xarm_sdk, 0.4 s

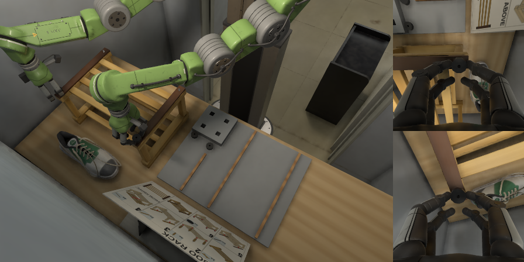R 617 -452 212, 0 0 -100, 26 96 0, 25, tips 18 -20 147, 18 21 147, -18 15 146, -18 -15 146. L 592 -86 212, 1 0 -100, 100 -3 1, 24, tips 19 20 147, 18 -19 147, -18 -14 145, -18 13 145. Base. Camera 822 372 1024, -38 -31 -87, -57 82 -4
right.set_servo_cartesian([617.5, -452.2, 211.5, 179.9, -0.3, 164.7])
right.set_gripper_position(168)
right.move_thumb(17.8, -20.4, 147.0)
right.move_index(18.4, 20.6, 146.7)
right.move_middle(-18.4, 14.8, 145.7)
right.move_ring(-18.4, -15.0, 145.6)
left.set_servo_cartesian([592.4, -86.4, 212.0, 179.6, -0.3, 88.2])
left.set_gripper_position(159)
left.move_thumb(18.5, 20.3, 147.0)
left.move_index(18.4, -19.4, 146.5)
left.move_middle(-18.4, -14.4, 145.0)
left.move_ring(-18.4, 12.5, 144.8)
base.move(0.0, 0.0, 0.0)

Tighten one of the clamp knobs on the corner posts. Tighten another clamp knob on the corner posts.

right.set_servo_cartesian([615.3, -457.7, 211.6, 179.8, -0.2, 144.7])
right.set_gripper_position(63)
right.move_thumb(18.2, -13.4, 145.0)
right.move_index(18.4, 12.1, 144.8)
right.move_middle(-18.4, 9.7, 143.7)
right.move_ring(-18.4, -9.9, 143.6)
left.set_servo_cartesian([586.8, -85.1, 211.9, 179.8, -0.4, 68.4])
left.set_gripper_position(61)
left.move_thumb(18.0, 14.5, 145.1)
left.move_index(18.4, -9.6, 143.5)
left.move_middle(-18.4, -12.5, 144.3)
left.move_ring(-18.4, 10.7, 144.2)
base.move(0.0, 0.1, 0.0)
